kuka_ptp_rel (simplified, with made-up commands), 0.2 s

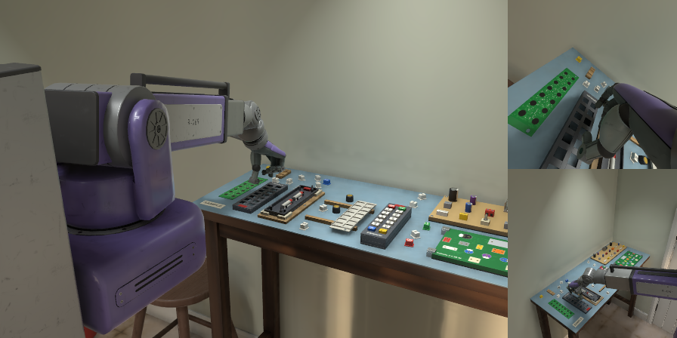R joints -14 78 101 -13 -46 23, 700 154 47, -5 1 -100, 100 -4 -6, 28, tips 15 15 108, 16 81 107, 6 36 87, -8 32 78, -18 32 70. Torso joints 681. Base. Camera -411 -571 559, 78 53 -34, 55 -83 -3

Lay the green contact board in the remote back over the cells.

PTP_REL {A1 -4.20, A2 0.37, A3 24.2, A4 -11.13, A5 -8.52, A6 24.32}
